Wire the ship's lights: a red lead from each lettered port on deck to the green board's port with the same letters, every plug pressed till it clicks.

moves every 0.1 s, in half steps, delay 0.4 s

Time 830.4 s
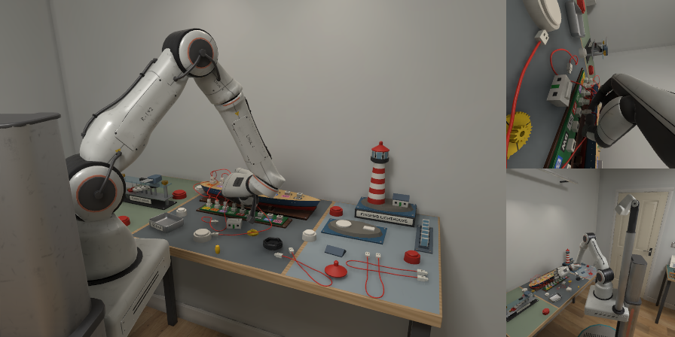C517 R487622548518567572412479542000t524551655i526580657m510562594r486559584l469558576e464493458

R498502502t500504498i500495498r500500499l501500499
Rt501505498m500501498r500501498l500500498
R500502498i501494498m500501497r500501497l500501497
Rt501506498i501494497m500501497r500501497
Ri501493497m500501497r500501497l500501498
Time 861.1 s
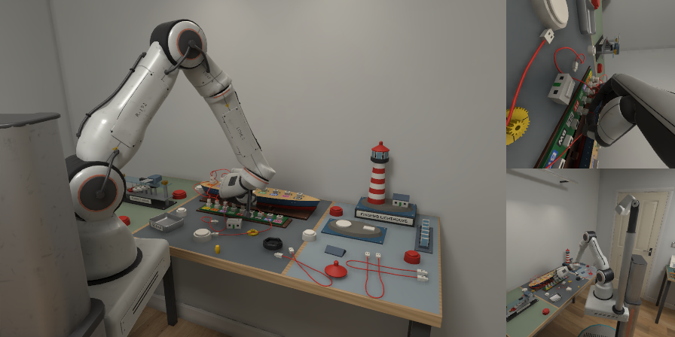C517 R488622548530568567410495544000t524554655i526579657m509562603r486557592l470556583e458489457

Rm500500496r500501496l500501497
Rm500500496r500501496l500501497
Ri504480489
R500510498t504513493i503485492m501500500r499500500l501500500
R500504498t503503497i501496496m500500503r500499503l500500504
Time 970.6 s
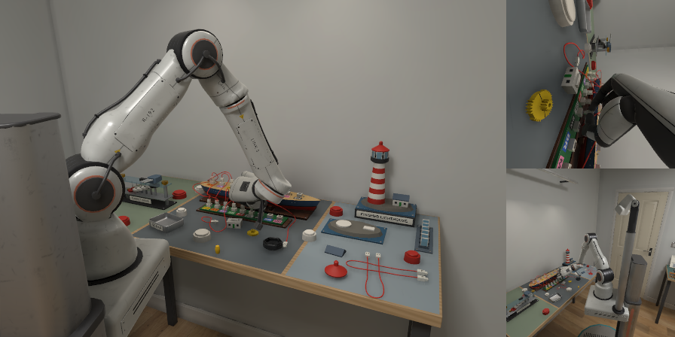C517 R495622544525563573412483544000t525553654i526580657m509564589r486561579l469560572e467494455

R498502498t502516492i503484491
R498502502t502518491i503482490
Rt503521489i504480488
R498508498t503523487i502478486
Rt505525486i497477485
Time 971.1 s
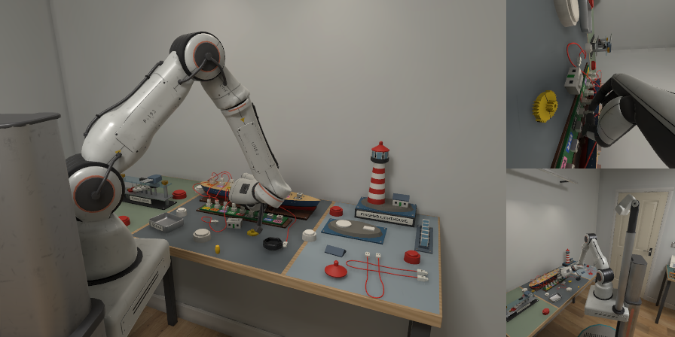C517 R495623543525562574412482544000t525553654i526580657m509564589r486561579l469560572e468495455

Ri502476484
hold
hold
hold
hold
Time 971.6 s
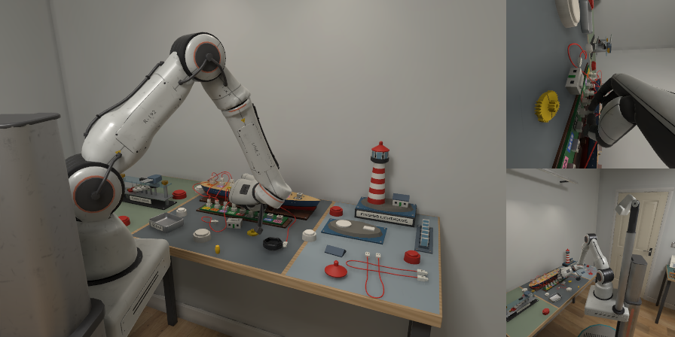C517 R495624543525562574412482544000t522554654i527580657m509564589r486561579l469560572e468496455

R498498500
R500494498500500500500
R500486498t506523488i504477486m500500499
R500476498t505519491i503481489m500501498r499501498l500501499
R502466496500506502500t505515493i503485491m500501497r499501497l500501498
R506460494500512504500t504511495i501488493
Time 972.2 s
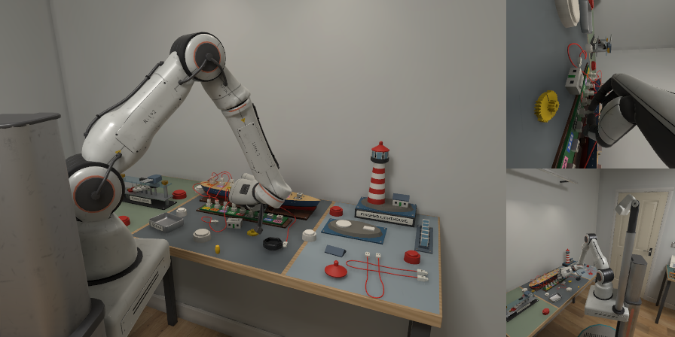C517 R495624543525562574412482544000t522554654i526580657m509564589r486561579l469560572e468496455

R512458493497524514500m500500501r500501500l501500500
R515464493492534527500r500500501l501499501
R519472492491542537500t504514493i502486492l501499502
R521478490493548541500t504517492i503483491r500499501
R523482490493550545500t504519490i503481488m500499501
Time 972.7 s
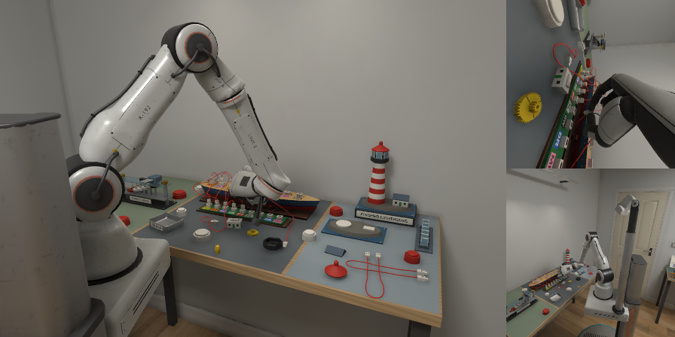C517 R497616542528563572416480550000t523553654i528580657m509565586r485562577l468561570e465491452

R523486490495550544500t504522489i500479487
R521490490497550544500t505524487i499477485
R521492488499548544500t506525486i504476484
R521496488502548546500
R523498488502548546500
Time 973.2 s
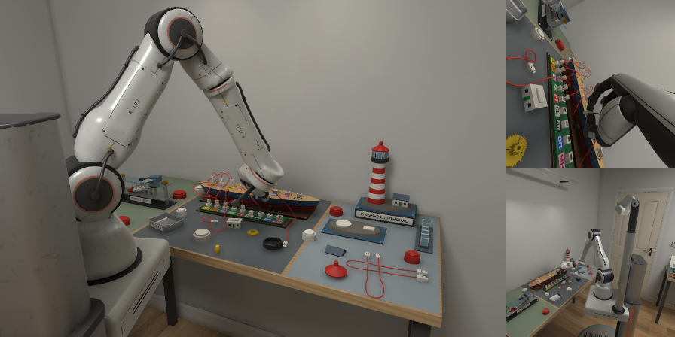C517 R503610539527579555457459581000t522553654i529580657m509564589r486561579l468560572e458484448

R521502488502548546500
R521504486504548546500
R521508486506548546500
R521510486507546544500
R521512486508548546500
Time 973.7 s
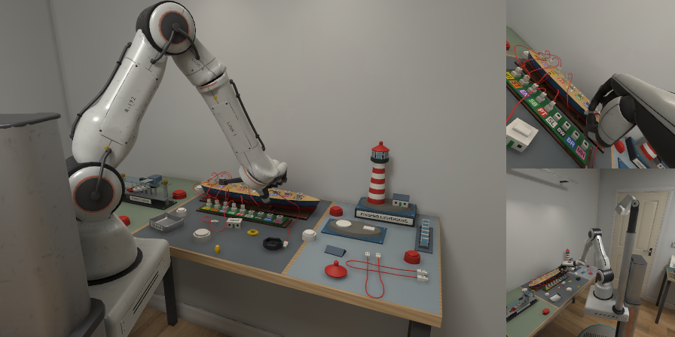C517 R508610535511588546518453587000t522554654i527580657m509564589r486561579l468560572e454482446

R521516484510548545500
R519520484509548543500
R519524486507548542500
R517528487507542538500
R515532489506534532500
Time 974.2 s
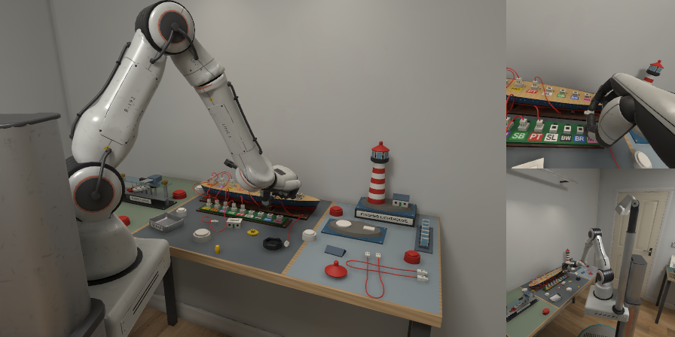C517 R514613532492586551572469562000t522554654i527580657m509564589r486561579l468560572e454481446

R511534491502524522500
R506534494499512510500
R502520498498504504500
Rt506521489i504479487m500501499r500501499
Rt505517492i503483490m500501498r500501498l500501499
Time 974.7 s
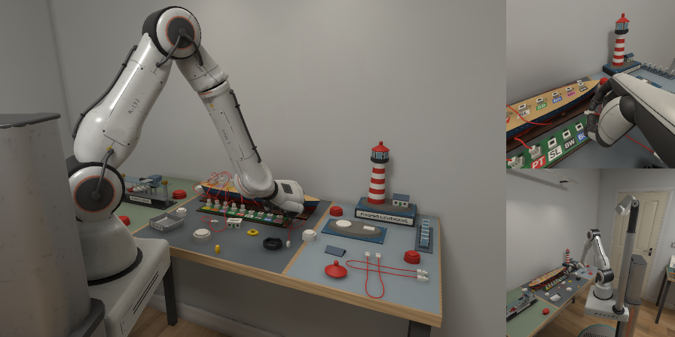C517 R518620529484576563596497527000t522554654i527580657m509564589r486561579l468560572e457484448

Rt505513494i503487493
Rt504511495i500488494
Rm500500501r499500500l501499501
Rr500500501
hold
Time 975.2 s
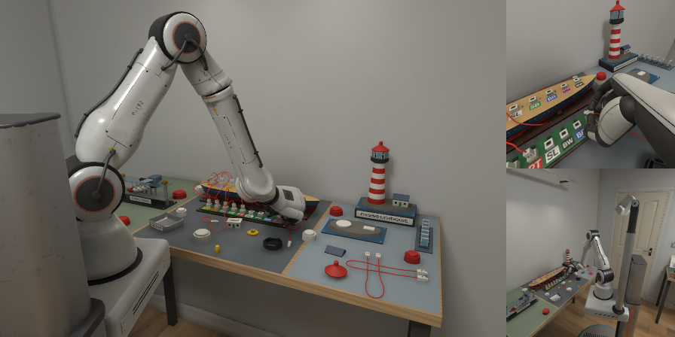C517 R519624529484576563597501524000t523553654i532579657m509565587r486562578l468560571e459486450

hold
hold
hold
hold
hold
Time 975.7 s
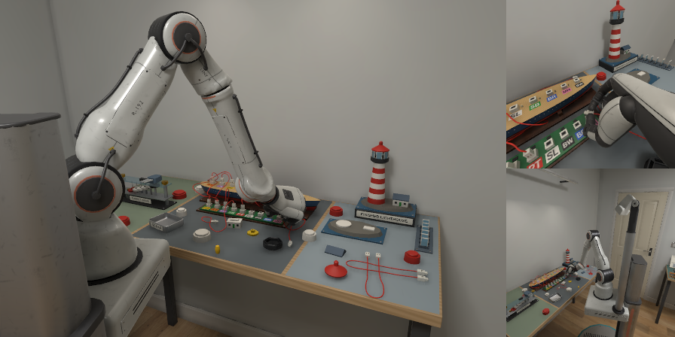C517 R519624529484576562597501524000t523553654i527580657m509565588r486562579l468560572e459486450

hold
hold
hold
hold
hold
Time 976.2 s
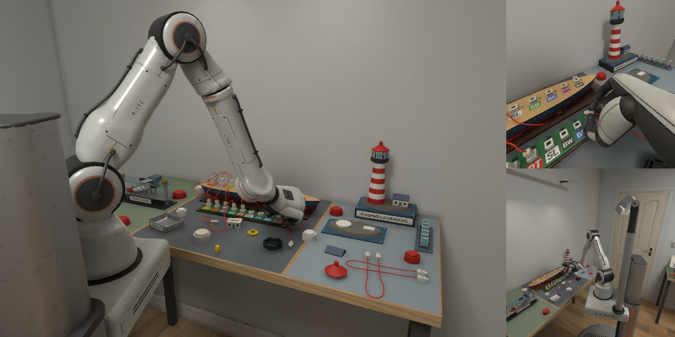C517 R519624529484576562597501524000t523553654i527580657m509565588r486562579l468559572e459486450

hold
hold
hold
Rt502512495i502488493m500499501
hold
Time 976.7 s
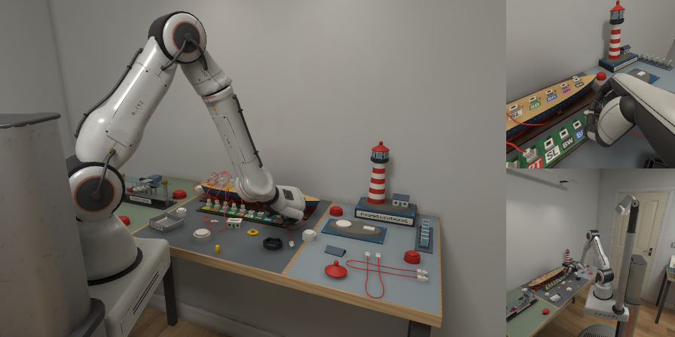C517 R519624529484576562597501524000t523553654i527580657m509565588r486562579l468559572e459486450

hold
hold
hold
hold
R500510500488500497500
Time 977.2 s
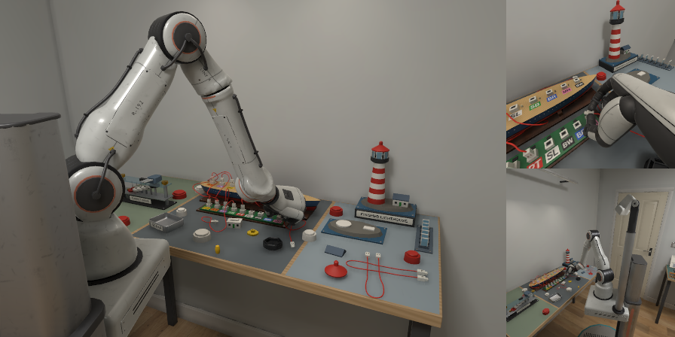C517 R519624529484576562597501524000t522553654i527580657m509564589r486562579l468559572e459486450

R502518502477498494500
R500514502484498495500t503513494i501487492
R498508498t504515493i502484491
R498504498t503511495i502488493m500500499
R498502500
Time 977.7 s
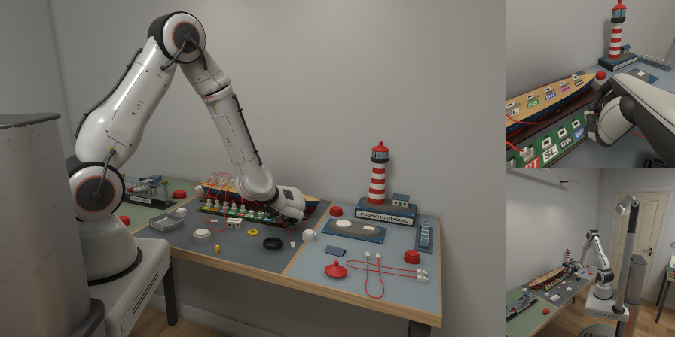C517 R519626529485580558597501525000t522553654i527580657m509564589r486562579l468559572e458486450

R498502500
Rt503513494i501487493m500500501
Rt503516493i502485491
Rt504518491i503482489
Rt503515493i503485492
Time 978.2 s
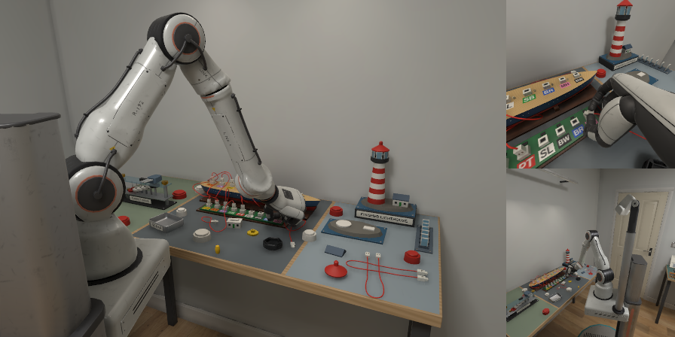C517 R519628529485583554597501525000t522553654i527580657m509564588r486562579l468559572e458486452

Rt501505498i500495498
Rt500499500i498500500
R498500498t500498500i499501500
Rt500498500i499502500
Rt500498500
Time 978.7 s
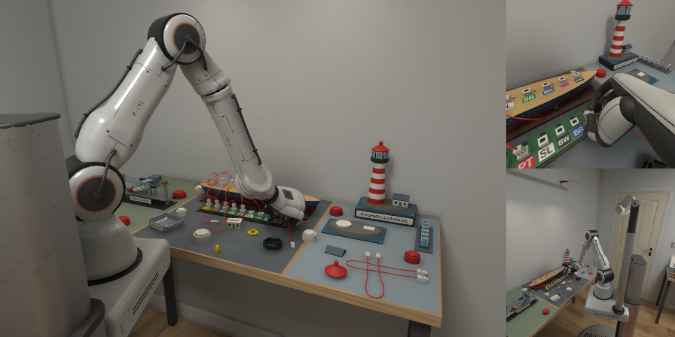C517 R519628529485583554597501525000t522553654i527580657m509564589r486562579l468559572e458486452

Ri500501500
hold
Ri500501499
Rt500501500i499501499
Rt501501500i499501500m500499504r500498503l501498503
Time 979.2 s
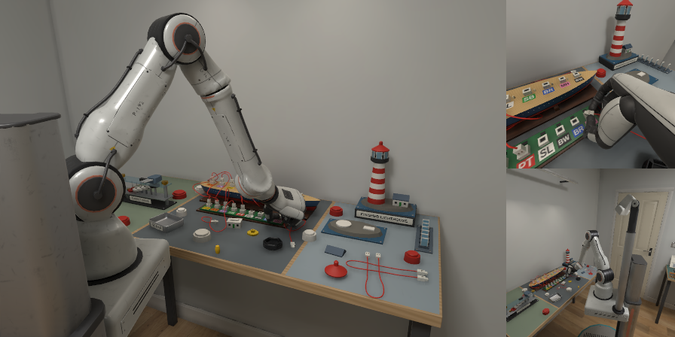C517 R519628528485583554597501525002t522550654i526582657m509564589r486562579l468559572e458486452

Rt502500500m500499508r500498505l501498505
Rm500499508
Rm500499507r500496505l501497504
Rm499499507r500497505l501497504
Rt501500501m499499505r500498505l501498504
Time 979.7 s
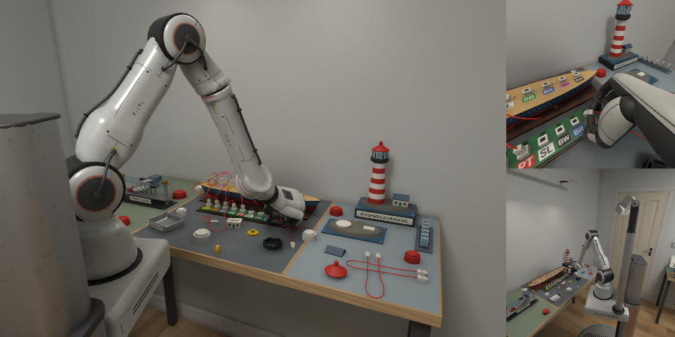C517 R519628528485583554597501525002t522550654i525584657m509563592r486560581l469558574e458486452

Rm500500503
Rm500501502r500500503l501500502
R498498500498494498500r500500503l501501502
R500498502496482496500
R502496502494470496500r500501502l500501502
